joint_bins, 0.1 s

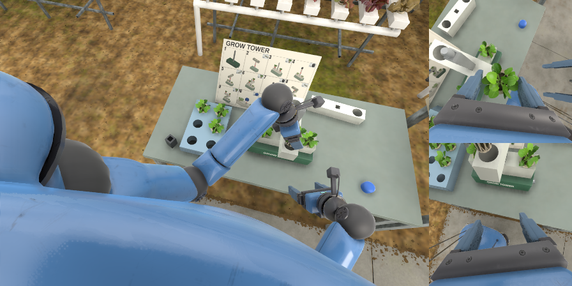R joints 13 -28 140 21 -86 142, 350 -196 204, 47 26 -85, 48 -88 0, 80. L joints -31 19 107 18 -100 149, 490 -112 281, 19 -48 -86, -93 -36 0, 74. Torso joints 706. Base. Camera 88 21 891, 41 16 -90, 36 -93 0

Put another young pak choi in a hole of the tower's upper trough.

128 128 128 128 128 128 217 127 127 125 127 132 127 196 128 128 128 128
